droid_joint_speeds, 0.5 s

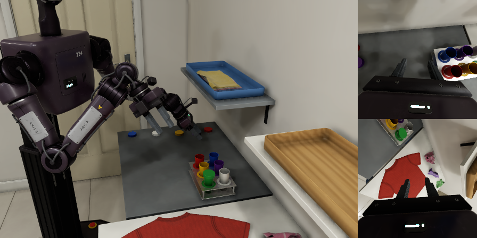R joints 27 3 -26 119 -2 -109 -64, 539 -74 367, 59 2 -81, 81 3 59, 40. L joints -8 31 -4 112 -16 -68 58, 522 333 139, 58 24 -78, 39 -92 0, 57. Torso joints 810. Base. Camera 917 -860 797, -35 84 -42, 92 38 -1

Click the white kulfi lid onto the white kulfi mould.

[0.00, 0.00, 0.00, 0.00, 0.00, 0.00, 0.00, 0.63, -0.28, 0.25, -0.04, 0.13, 0.49, -0.20, 0.29, 0.46, -0.001, 0.000, 0.000, 0.000]
